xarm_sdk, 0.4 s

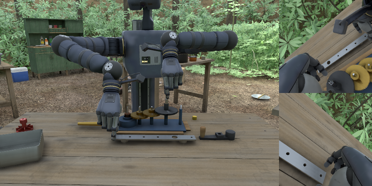R 646 -244 35, -1 0 -100, 98 -20 -1, 28, tips 15 17 124, 15 76 125, 7 44 74, -10 41 66, -21 39 60. L 559 -35 137, -1 0 -100, -98 21 1, 20, tips 15 -22 125, 15 -71 125, 6 -43 74, -10 -41 66, -21 -39 60. Base. Camera 1305 -274 360, -95 17 -27, 18 98 -1
right.set_servo_cartesian([646.5, -243.6, 35.2, -179.6, -0.1, 78.2])
right.set_gripper_position(244)
right.move_thumb(15.1, 17.4, 124.2)
right.move_index(14.8, 76.2, 125.4)
right.move_middle(6.6, 43.8, 74.2)
right.move_ring(-10.3, 40.7, 65.8)
right.move_little(-21.2, 39.4, 59.5)
left.set_servo_cartesian([559.0, -35.4, 137.0, 179.6, 0.0, -102.1])
left.set_gripper_position(179)
left.move_thumb(15.0, -22.2, 124.6)
left.move_index(14.9, -71.4, 125.4)
left.move_middle(6.4, -43.4, 74.2)
left.move_ring(-10.0, -40.6, 66.4)
left.move_little(-21.3, -39.3, 59.7)
base.move(0.0, 0.0, 0.0)

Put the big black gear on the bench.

right.set_servo_cartesian([646.8, -243.6, 34.9, -179.5, 0.0, 78.2])
right.set_gripper_position(243)
right.move_thumb(14.4, 17.1, 124.2)
right.move_middle(6.6, 43.8, 74.4)
right.move_little(-21.5, 39.4, 58.9)
left.set_servo_cartesian([560.4, -37.0, 99.5, 179.6, -0.1, -102.0])
left.set_gripper_position(101)
left.move_thumb(15.0, -28.7, 124.6)
left.move_index(14.9, -66.0, 125.4)
left.move_middle(6.4, -43.4, 74.3)
left.move_little(-21.0, -39.3, 59.8)
base.move(-0.1, 0.0, 0.0)
